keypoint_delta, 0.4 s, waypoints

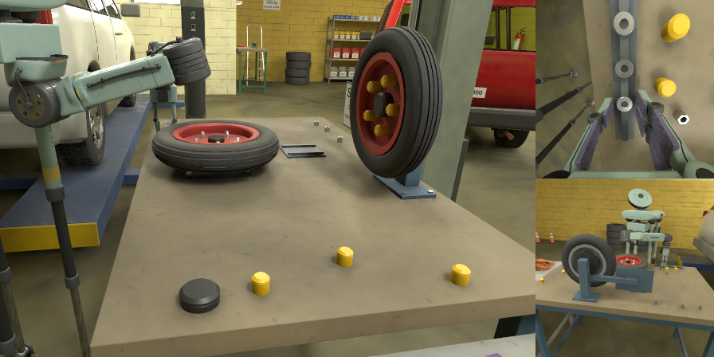R -333 326 1297, 0 100 0, 98 0 19, 36. Base. Camera 357, 1 35 93, 100 -3 0

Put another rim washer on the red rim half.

R500500500516500503484500497 B500500500
